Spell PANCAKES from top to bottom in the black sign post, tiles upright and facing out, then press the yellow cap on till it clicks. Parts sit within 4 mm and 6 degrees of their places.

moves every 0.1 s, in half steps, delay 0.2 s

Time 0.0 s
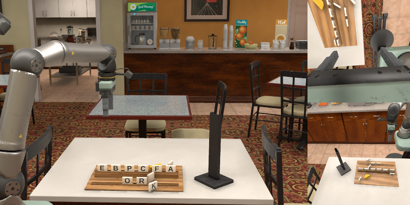C513 R454595631500600500495500400110e400537558

hold
R500496500
R500484500e500484500
R500470500e500468500
R500458500e500460500
R500450500e500460500
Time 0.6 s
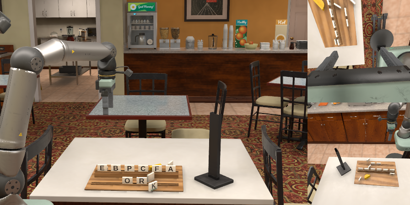C513 R454591631500600500495500400110e400534558

R500454500e500460500
R500460500e500460500
R500460500e500460500
R500460500e500460500
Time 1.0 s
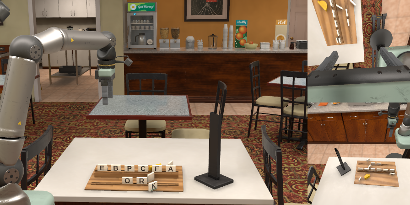C513 R454581631500600500495500400110e400525558

R500460500e500460500
R500462500e500460500
R500460500e500460500
R500462500e500460500
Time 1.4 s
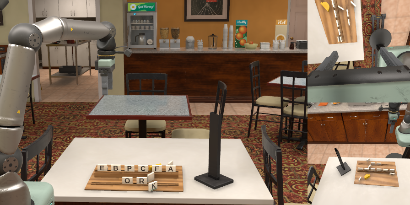C513 R454572631500600500495500400110e400516558

R500472500e500460500
R500486500e500474500
hold
hold
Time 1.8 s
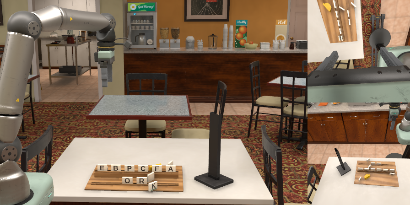C513 R454566631500600500495500400110e400508558

hold
hold
hold
B504500505
B512500516
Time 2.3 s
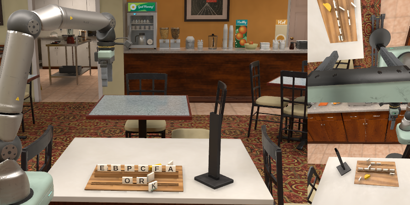C513 R454566631500600500495500400110e400508558

B522500530
B533499544
B541498555
B548496563
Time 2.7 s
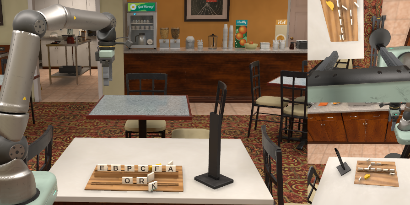C513 R455566637500600500504500400110e408508560

B552493568
B553491571
B551488570
B547485566
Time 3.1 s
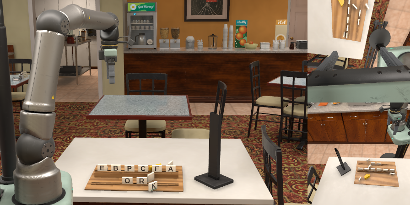C513 R456566649500600500524500403110e426508564

B541485559
B534486550
B525488538
B516492524
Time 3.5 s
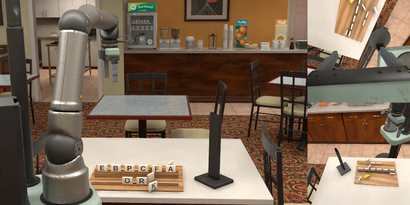C513 R455566656500600500542500409110e440508567

B506497510
hold
hold
hold
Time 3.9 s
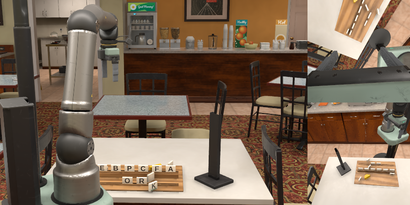C513 R454566657500600500546500411110e444508567

hold
hold
R506508503500494500500
R514518508502488499500
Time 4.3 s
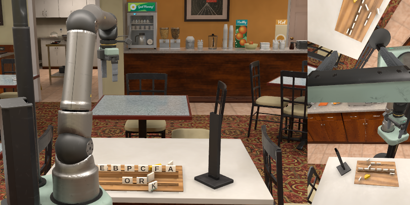C513 R454566657500600500546500411110e443508567

R524534514503480501500
R532546519503472501500
R537554520503466501500
R540556521504464500500
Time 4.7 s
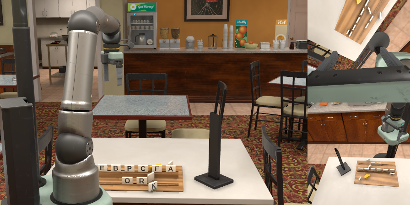C513 R459573660500600501559501419110e445509570

R540556521504464500500
R538556522504464500500
R539556524504464500500
R540556521504464500500
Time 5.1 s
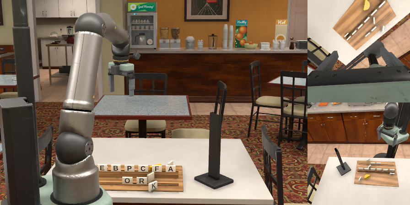C513 R467586665499600504579504439110e450511575

R538558522504464500500
R538556522504466500500
R541556523503466498500
R541556523503464498500
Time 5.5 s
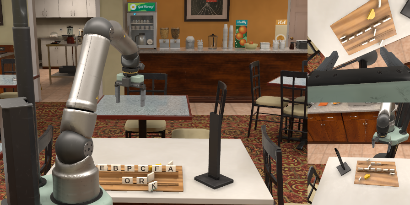C513 R476598669497600506593505463110e456515581

R538556522504464500500
R540556521504464500500
R540556521504464500500
R538556522504466500500
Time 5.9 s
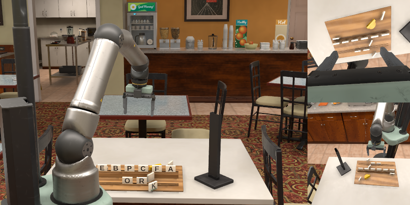C513 R485611674496600508599505491110e464521588

R538556522504466500500
R538556522504464500500
R539558519503464501500
R540556521504464500500
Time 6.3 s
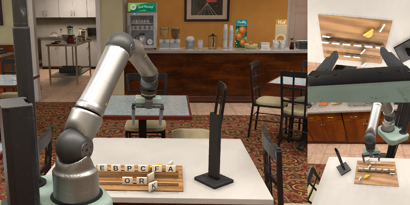C513 R494624679493599509598505519110e474529594

R538556522504464500500
R538556522504466500500
R538556522504466500500
R539556519504464500500
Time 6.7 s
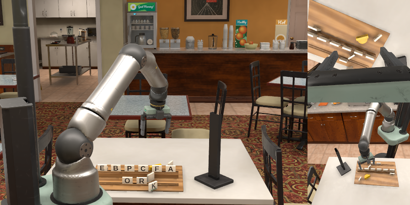C513 R503637684490599510589504545110e483540600

R539556519504464500500
R540556521504466500491
R538558522504466500500
R537558520504464500460
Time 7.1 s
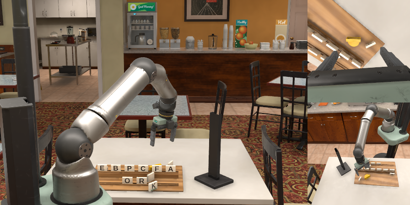C513 R512649688487599509573503568108e492554605

R532556516504466500461
R524554514504470500500
R514542508503476498500
R505528501502486499500
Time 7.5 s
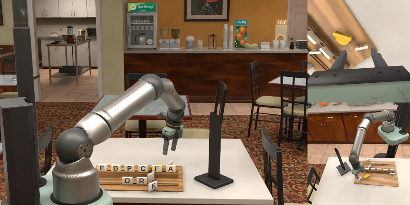C513 R518662692485598509553501585062e497569609

R500512500500494500500
R500504500500498500500
hold
R500498500
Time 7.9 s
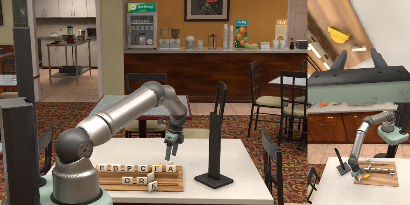C513 R519666692484598508546500589062e498572610

R500502500
R500510500
R500518500
R499528503
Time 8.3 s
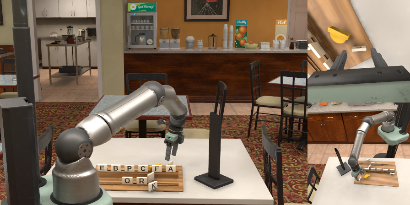C513 R519666692484598508546500589062e498573610

R499536503
R500532500
R500520500
R500510500
